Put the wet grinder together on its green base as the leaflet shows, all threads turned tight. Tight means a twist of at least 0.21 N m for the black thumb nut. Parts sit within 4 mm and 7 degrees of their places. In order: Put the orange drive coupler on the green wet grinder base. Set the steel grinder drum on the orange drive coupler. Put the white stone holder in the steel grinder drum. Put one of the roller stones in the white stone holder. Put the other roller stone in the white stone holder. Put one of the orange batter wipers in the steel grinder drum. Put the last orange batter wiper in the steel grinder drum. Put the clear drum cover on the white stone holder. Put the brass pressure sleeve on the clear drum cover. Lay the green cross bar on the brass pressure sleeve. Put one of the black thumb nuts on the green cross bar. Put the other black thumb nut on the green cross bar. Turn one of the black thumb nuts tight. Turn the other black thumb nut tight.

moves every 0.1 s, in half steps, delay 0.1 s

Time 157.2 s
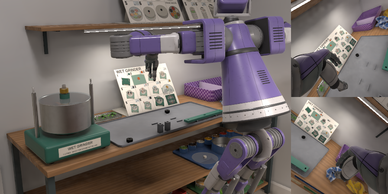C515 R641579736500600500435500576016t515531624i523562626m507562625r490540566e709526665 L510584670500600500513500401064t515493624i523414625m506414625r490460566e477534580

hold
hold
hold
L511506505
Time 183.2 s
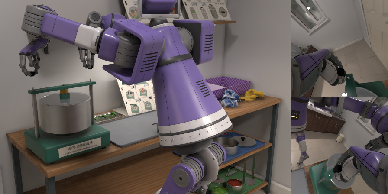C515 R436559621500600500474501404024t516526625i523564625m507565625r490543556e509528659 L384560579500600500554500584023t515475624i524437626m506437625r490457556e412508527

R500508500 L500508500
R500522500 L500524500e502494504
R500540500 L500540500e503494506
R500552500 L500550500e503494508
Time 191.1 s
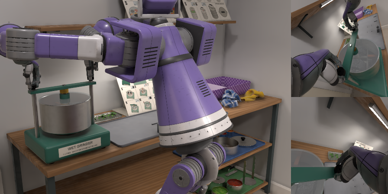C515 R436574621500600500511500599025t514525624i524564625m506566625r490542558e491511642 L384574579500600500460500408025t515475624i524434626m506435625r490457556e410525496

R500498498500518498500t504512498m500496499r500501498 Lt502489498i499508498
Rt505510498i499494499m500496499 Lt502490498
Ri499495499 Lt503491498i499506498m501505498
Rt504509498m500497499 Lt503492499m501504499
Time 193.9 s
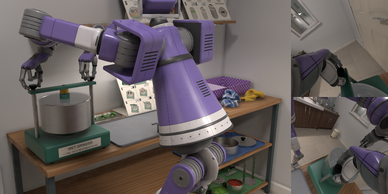C515 R436573621500600499473499404038t515520625i524573626m506573625r490540566e511530660 L384573579500600500554500584037t515479624i524427626m506427626r490460566e412509529

hold
R502500500502500500500
hold
hold
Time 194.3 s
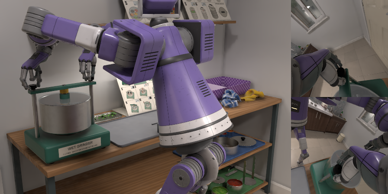C515 R436573621500600500474500403038t515520625i524573626m506573625r490540566e511530660 L384574579501600500553500585037t515479624i524427626m506427626r490460566e412509529

hold
Rt500503500i500497500m500498500 Lt500498500i500503500m500502500
R498500500500502500500t500506500i500494500m500495500 L500500500500502500500t500495500i500506500m500506500
R498500500500506500500i500494500m500495500 L500500500500506500500i500506500
R500500500500510500500t500505500i500495500m500495500 L500500500500510502500t500495500i500505500m500506500
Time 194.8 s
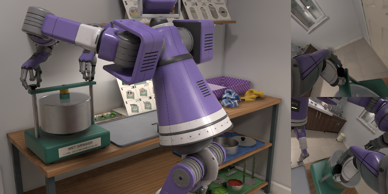C515 R436573621500600500473500404031t515524625i524569626m506570625r490540566e511530660 L384574579501600500554500584031t515477624i524431626m506430626r490460566e412509529

R502500500500522500500t500505499i500497499m500498499 L500498500500522500500t500499499i500502499m500501499e500490484
R502500500500538500500t501513497i499493498m500495498r500500497 L500500500500538500500t501491498i499505498m500504498r500500499
R500500500500570500500t503519494i499491497m500493497 L500500498500570500500t501483495i499509497m500507497r500500497e498482444
R500500500500596500500t503516496m500494498r500500497e561458521 L500500498502596500500t501480494i499510497m500508497
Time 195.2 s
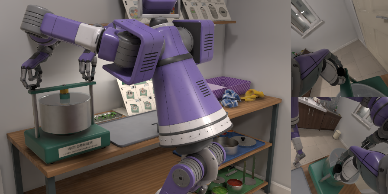C515 R436573621500600500454500411025t514527624i524567625m506566625r490540565e517529662 L384574579500600499570500572026t516475624i523433625m506434625r490460565e412507523

R500500498500604502500t503516496i499490498m500494498r500500497 L502498498502602500500t501480494r500500497
R500498496500594502500r500500497 L500498500500594500500i499511497m499508497r500500497
R500498498498588500500t504515496i498492498e516452498 L500498500500588500500
R500500498498586500500t505513496i498494498m500497499r500500497e497448490 L500498500502586500500r500500497
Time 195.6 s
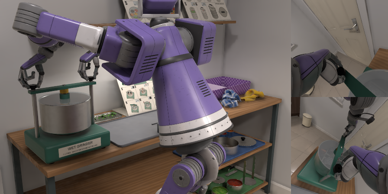C515 R437574622500600501408501460024t513527624i525566625m506565624r490540561e525518664 L384574579500600499599500510024t516473624i524433625m506434624r490460561e411508506

R498500496500586500500t505511498i498495499m500498500 L500498500502586498500e507518421
R498498496500594500500t505509498i499496499m500499500r500501497 L500498500502592498500i498512497r500499497
R498498498500600500500t505511498m500498500 L500498500502598500500e512524430
R498498498502602502500m500498499 L502498498502600500500
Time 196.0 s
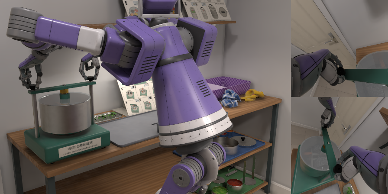C515 R437574622501600499402501522025t513526624i523566625m506565625r490541558e519512661 L384574579500600499586499450024t515473624i524433625m505434625r490459558e414512491

R496498496502594502500r500501499 L502500498502592498500t501482495r500499499
R496498496502588500500t506511498e425484456 L500500500502586498500
R496498498502586500500t506511498m500499500r500501499 L500498500502584498500t501484496i498511497r500499499
R496498498502586498500r500501499 L500498500500584500500e489540511
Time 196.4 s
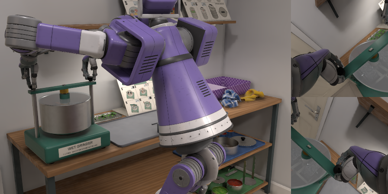C515 R437574621500600500441500581025t513525625i523566625m506565625r490542556e505509653 L384574579500600500532500405024t515473624i524433625m505434625r490458557e414516486

R496498498502590498500e430500448 L500498500500588500500t501486496i499510497m501507497r500499499e483554526
R496498498500598498500e432484437 L500500498500596498500m501506498
R496498498502604500500e436486435 L502500498500604498500t501487497i499509498
R496498498502574500500t507510498i500497499e458488452 L502498500502576500500t501488497
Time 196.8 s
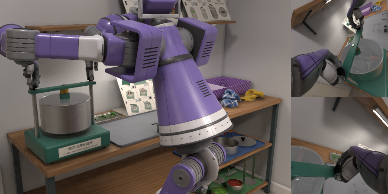C515 R437574621500600499495501600026t513525625i523566625m506566625r490543556e492507642 L384574579500600500476500403024t514473624i524433625m506433625r490457556e410525494

R496498498502534500500
Rt507509498m500498499r500500501 L502498500498508500500i499508498m500506498
Rt506510498m500497499 Lt502488497i499507498m500505498
Rt506511497i499495499m500496498 Lt502489497
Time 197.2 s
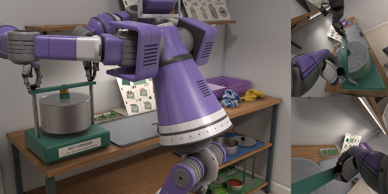C515 R437574621500600501519500598026t514526624i524566625m506567625r490543556e490507639 L384574579500600500453500412025t514474624i524434626m506434625r490457556e410525498

Rt505510498i499496499 Lt502491498i499506499m500504499
R498498500500498498500t502504500i500498500m500499500 L502500498500496500500t501496499i500502499m500502499
R498498500500494498500t500499500i500501500m500501500 L500500498500492500500t499500500i500499500m500499500
R498498500500482498500t500499500m500502500 L500500498500480500500t500501500
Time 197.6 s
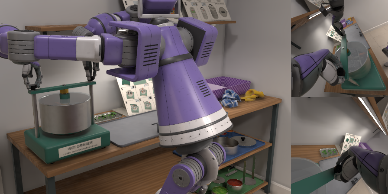C515 R437574621500600501517499598026t514525625i524566625m506567625r490543557e490507639 L384574579501600500454501411026t513475624i524434626m506433625r490457556e410525498

R498500500498466500500t500498500i500503500m500502500 L500500498498466500500t500502500i500498500m500498500
R500500500498442500500t501498500i500503500m500502500 L500500498498442500500t501502500i500498500m500498500
R500500500500420500500t501496500i500505500m500505500 L500500498498418500500t501504500i500495500m500496500r500500501
R502500500500408498500m500504500r500498504e558490546 L502500500500408502500t501503500m500496500r500502505
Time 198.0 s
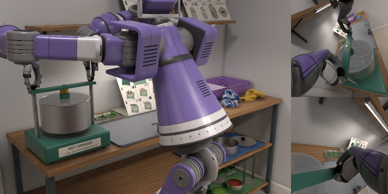C515 R436574621500600500487500599031t514523625i524569625m506569625r490543557e496506645 L384574579501600499483499401031t513477624i524431626m506430625r490457556e412524490

R502500500500408498500t500498500r500499505 L502500500502408502500t501502500r500501505
R502500500500410500500r500499505 L502500502502410500500m500499500r500501505
R500500500500408500500r500499505e572510548 L500500502500406500500r500501506
R500502502498404500500r500499504 L500498502500404500500
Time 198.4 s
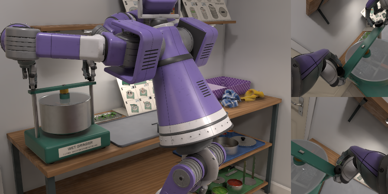C515 R436573621500600501430500571037t515520625i524572625m506573625r490541562e509506654 L384574579501600500546499411037t514479624i524427626m506427625r490459561e414521485

R500500502498402500500r500499503e575514540 L498498502500400500500
R500502502498400500500r500500502 L498500500500398500500
R500500502498402500500e551508520 L498500500498400502500r500500501
R500500502498408500500 L498500500498406500500
